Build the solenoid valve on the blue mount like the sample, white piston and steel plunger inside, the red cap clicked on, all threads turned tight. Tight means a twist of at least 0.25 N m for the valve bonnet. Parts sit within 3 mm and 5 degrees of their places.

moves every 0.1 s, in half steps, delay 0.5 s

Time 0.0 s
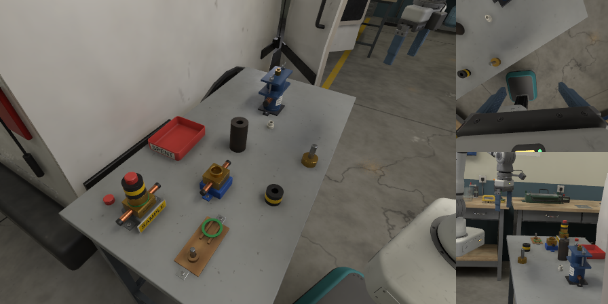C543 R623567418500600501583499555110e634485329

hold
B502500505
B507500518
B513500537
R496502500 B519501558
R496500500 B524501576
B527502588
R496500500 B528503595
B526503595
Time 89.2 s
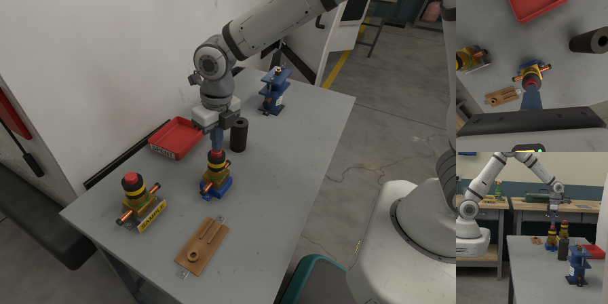C543 R498608368500600500572499569000e570498341

R502532500
R502538500
hold
hold
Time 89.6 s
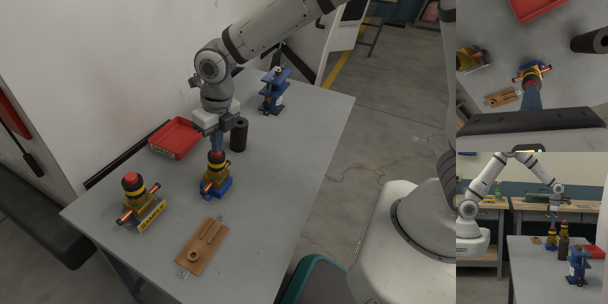C543 R498609368499600501572500569000e569499341

R502526500
R502512500
R502502500
R502494500500500498538
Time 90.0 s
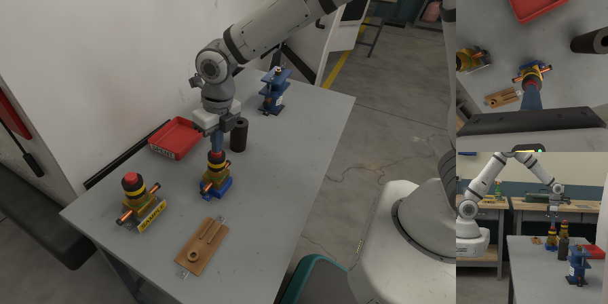C543 R498609368499600501572500569000e569499341

R502492500
hold
hold
hold
hold
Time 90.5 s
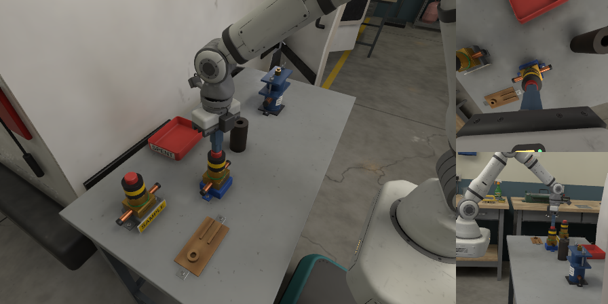C543 R498609368500600500572500569000e569499341

hold
hold
R500502500
R500512500
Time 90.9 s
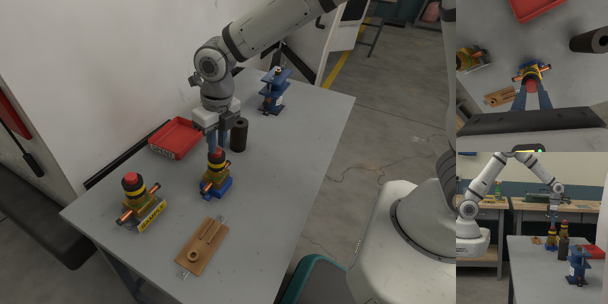C543 R498608368501600500572499569036e569499341

R500522500
R500522500
R500514500
hold
hold
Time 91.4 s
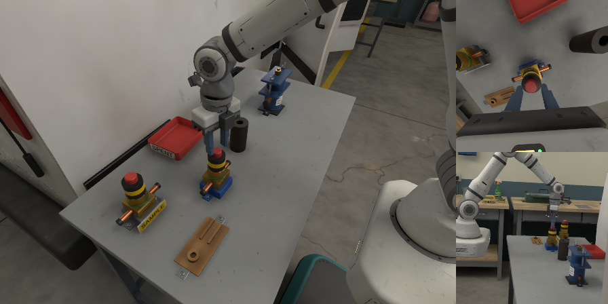C543 R498609368500600501572499569038e569499341

hold
R500500500500500500462
hold
hold
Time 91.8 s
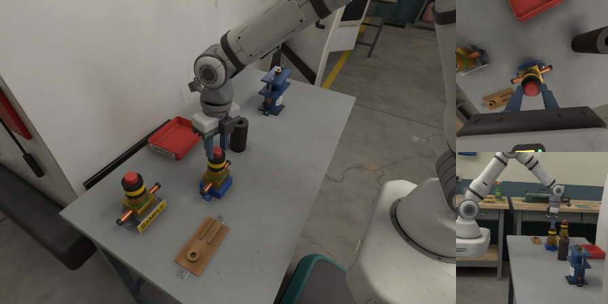C543 R498612368501600500572499569038e568500342

hold
hold
hold
hold
hold
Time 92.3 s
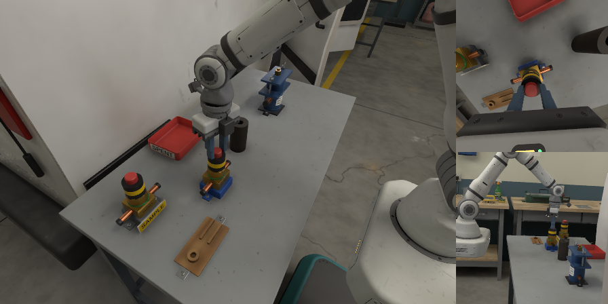C543 R498612368500600500572499569027e567500342

R502498502
R502496502
hold
hold
R502496502500502500514
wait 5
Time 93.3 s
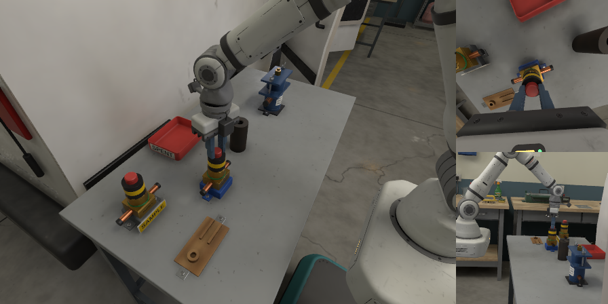C543 R498612368500600500573500569027e568500342

hold
hold
R500480500
R502460498500500500539
R510440490
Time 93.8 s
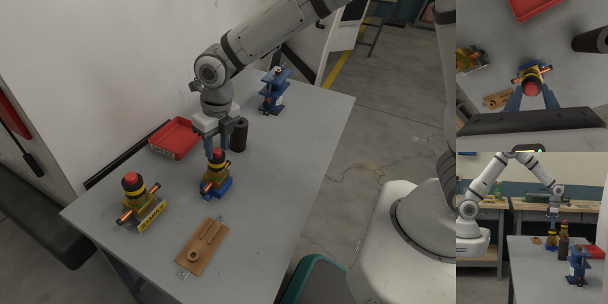C543 R498612368500600500573500568041e568500342

R521434479
R531434469
R534440464
R531456467
R525474475
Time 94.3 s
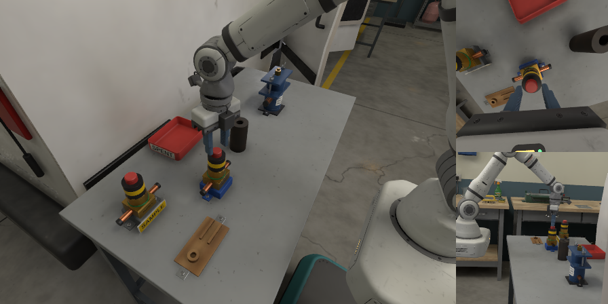C543 R498605368500600500573500568049e571497340

R513490485
hold
R500500500
hold
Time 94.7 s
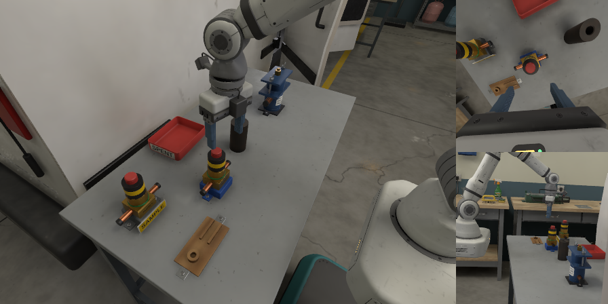C543 R505593360500600500573500568080e582491335

hold
hold
hold
hold
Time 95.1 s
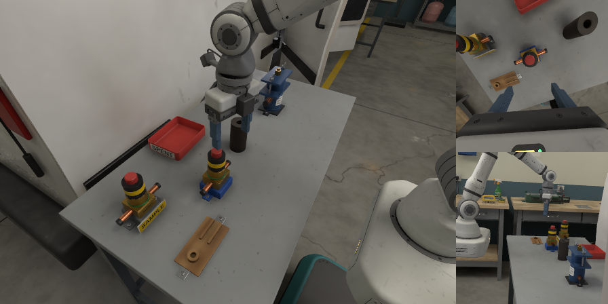C543 R506592359500600500573500568080e584490334

hold
hold
hold
hold
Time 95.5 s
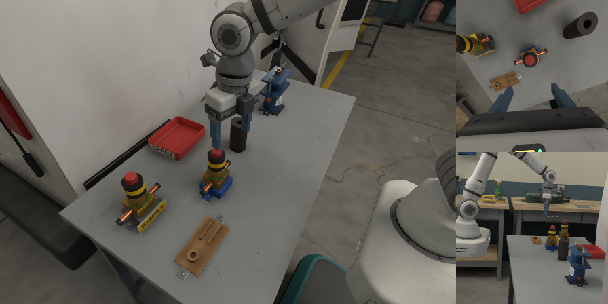C543 R507592359500600500573500568080e584490334

hold
hold
hold
hold
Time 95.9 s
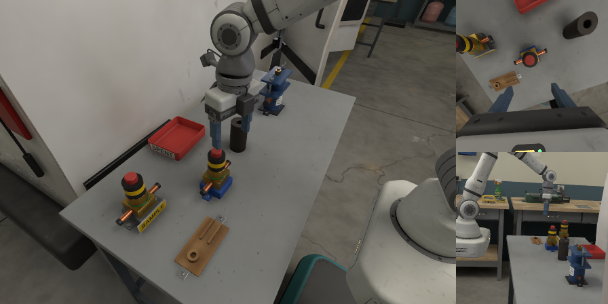C543 R507592359500600500573500568080e584490334

done
